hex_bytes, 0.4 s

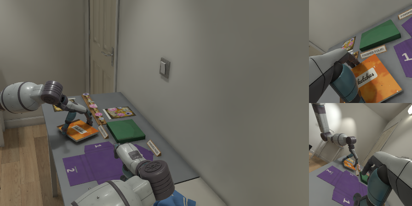R -69 587 744, -26 82 51, -37 -58 73, 39, tips 22 17 145, 22 100 146, 8 54 93. L -331 682 1151, -2 100 4, -64 1 -77, 119, tips 22 19 148, 30 -133 151, 6 -134 152. Base. Camera 713, 4 40 91, 100 -9 0

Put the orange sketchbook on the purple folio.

800800800800800800AA880080080080080080080080080092D8807F380B8038FD04E7F47F980780280C808800800800800800800
